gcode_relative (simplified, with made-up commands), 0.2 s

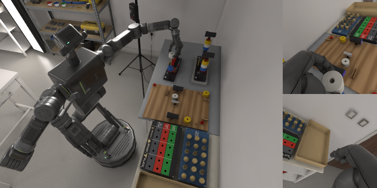R 381 -305 450, 0 0 -100, 100 0 0, 96, tips 15 -12 123, 21 106 124, 4 106 125, -13 107 122, -28 104 102. L 358 577 280, -16 -39 -91, -93 37 0, 39, tips 16 -18 124, 25 -71 125, 6 -72 125, -10 -43 56, -22 -42 51. Base. Camera 743 -402 1126, -36 50 -79, 84 54 -5

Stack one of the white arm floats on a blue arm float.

T1 G91 G1 X0.4 Y0.0 Z-0.1
T2 G91 G1 X0.8 Y0.0 Z-7.3 A0.9 B-0.5 C0.0 S23.9
